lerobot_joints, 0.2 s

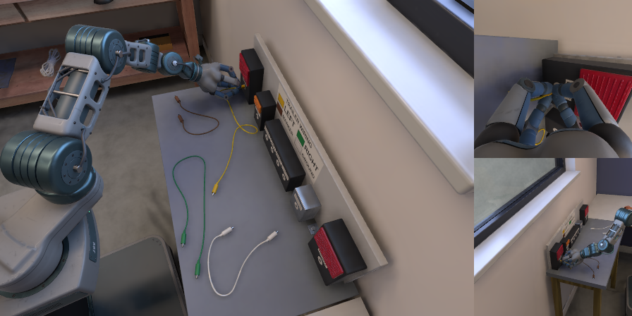R joints -36 -16 66 74 47 3 87, 727 390 853, 82 -12 -55, 29 -75 59, 4, tips 0 -13 156, 9 0 154, 0 10 154, -15 0 156. Torso joints 589. Base. Camera 410 -312 1556, 23 49 -84, 91 -41 0
{"j1.pos": -36.0, "j2.pos": -16.3, "j3.pos": 65.8, "j4.pos": 74.0, "j5.pos": 46.5, "j6.pos": 2.5, "j7.pos": 86.7, "grip.pos": 2, "thumb_x.pos": 0.0, "thumb_y.pos": -12.9, "thumb_z.pos": 156.3, "index_x.pos": 9.1, "index_y.pos": 0.0, "index_z.pos": 154.5, "middle_x.pos": 0.0, "middle_y.pos": 10.0, "middle_z.pos": 154.4, "ring_x.pos": -15.4, "ring_y.pos": 0.0, "ring_z.pos": 156.5, "t1.pos": 588.9, "forward.pos": 0.0, "left.pos": 0.0, "turn_left.pos": 0.0}

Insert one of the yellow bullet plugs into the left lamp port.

{"j1.pos": -35.6, "j2.pos": -15.8, "j3.pos": 66.3, "j4.pos": 72.9, "j5.pos": 46.4, "j6.pos": 2.1, "j7.pos": 86.0, "grip.pos": 0, "thumb_x.pos": 0.0, "thumb_y.pos": -6.3, "thumb_z.pos": 153.6, "index_x.pos": 4.0, "index_y.pos": 0.0, "index_z.pos": 152.1, "middle_x.pos": 0.0, "middle_y.pos": 4.1, "middle_z.pos": 151.8, "ring_x.pos": -5.1, "ring_y.pos": 0.0, "ring_z.pos": 151.4, "t1.pos": 589.0, "forward.pos": 0.1, "left.pos": 0.0, "turn_left.pos": 0.0}
